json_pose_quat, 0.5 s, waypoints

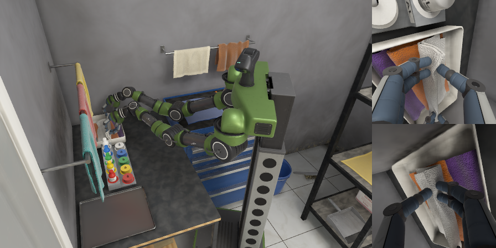R 899 -297 86, 42 9 -90, -88 -20 -43, 6, tips 0 -12 143, 12 11 145, -12 12 145. L 820 -131 85, 51 15 -85, 81 23 53, 8, tips 0 13 143, 12 -13 145, -12 -12 145. Base. Camera 104 1129 1104, 15 -80 -58, -98 -18 0
{"right": {"position": [0.899, -0.297, 0.086], "rotation": [0.173, -0.760, 0.610, -0.140], "gripper": 0.006, "thumb": [0.000, -0.012, 0.143], "index": [0.012, 0.011, 0.145], "middle": [-0.012, 0.012, 0.145]}, "left": {"position": [0.820, -0.131, 0.085], "rotation": [0.167, 0.579, 0.767, 0.220], "gripper": 0.008, "thumb": [0.000, 0.013, 0.143], "index": [0.012, -0.013, 0.145], "middle": [-0.012, -0.012, 0.145]}, "base": [0.000, 0.000, 0.000]}

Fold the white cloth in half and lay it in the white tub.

{"right": {"position": [0.891, -0.302, 0.096], "rotation": [0.160, -0.759, 0.618, -0.131], "gripper": 0.038, "thumb": [0.000, -0.030, 0.146], "index": [0.012, 0.029, 0.147], "middle": [-0.012, 0.029, 0.147]}, "left": {"position": [0.812, -0.136, 0.095], "rotation": [0.153, 0.582, 0.772, 0.202], "gripper": 0.039, "thumb": [0.000, 0.030, 0.145], "index": [0.012, -0.029, 0.147], "middle": [-0.012, -0.029, 0.147]}}
